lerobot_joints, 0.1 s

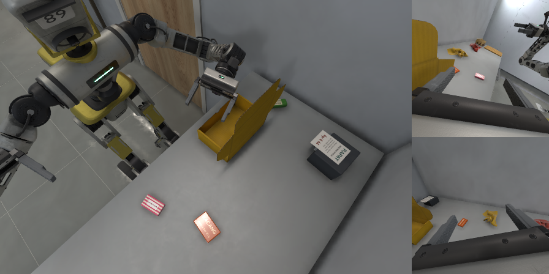R joints 36 68 30 136 -101 90 16, 370 -328 397, 95 16 -26, 23 -94 24, 110. L joints 34 44 -13 113 -69 64 -28, 439 115 239, 21 -96 -18, -96 -24 16, 110. Torso joints 302. Base. Camera 684 -156 785, -31 32 -90, 77 63 -4
{"right_j1.pos": 35.7, "right_j2.pos": 68.4, "right_j3.pos": 30.3, "right_j4.pos": 136.3, "right_j5.pos": -101.3, "right_j6.pos": 89.7, "right_j7.pos": 16.2, "right_grip.pos": 100, "left_j1.pos": 34.3, "left_j2.pos": 43.5, "left_j3.pos": -13.0, "left_j4.pos": 113.1, "left_j5.pos": -69.2, "left_j6.pos": 64.4, "left_j7.pos": -28.4, "left_grip.pos": 100, "t1.pos": 302.1, "forward.pos": 0.0, "left.pos": 0.0, "turn_left.pos": 0.0}

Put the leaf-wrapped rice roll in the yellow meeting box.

{"right_j1.pos": 34.6, "right_j2.pos": 68.9, "right_j3.pos": 26.5, "right_j4.pos": 134.9, "right_j5.pos": -101.5, "right_j6.pos": 88.7, "right_j7.pos": 16.9, "right_grip.pos": 87, "left_j1.pos": 34.6, "left_j2.pos": 45.6, "left_j3.pos": -14.0, "left_j4.pos": 113.1, "left_j5.pos": -71.9, "left_j6.pos": 63.5, "left_j7.pos": -24.8, "left_grip.pos": 91, "t1.pos": 302.2, "forward.pos": 0.1, "left.pos": 0.0, "turn_left.pos": 0.0}
